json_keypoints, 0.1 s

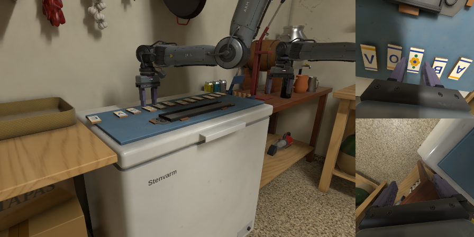R 463 -15 64, 0 0 -100, 0 100 0, 94. L 271 637 44, 0 0 -100, -65 76 0, 45. Base. Camera -629 492 271, 95 2 -31, 2 -100 0
{"right": {"points": [462.9, -14.8, 184.0, 462.9, -71.8, 64.0, 462.9, 42.2, 64.0]}, "left": {"points": [271.6, 636.9, 164.1, 250.3, 661.7, 44.1, 292.5, 612.0, 44.1]}, "base": [0.0, 0.0, 0.000]}

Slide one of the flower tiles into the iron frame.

{"right": {"points": [462.8, -14.9, 184.3, 462.8, -71.9, 64.3, 462.8, 42.1, 64.3]}, "left": {"points": [271.6, 636.9, 156.4, 250.3, 661.6, 36.4, 292.6, 612.0, 36.4]}, "base": [-0.1, -0.1, 0.000]}
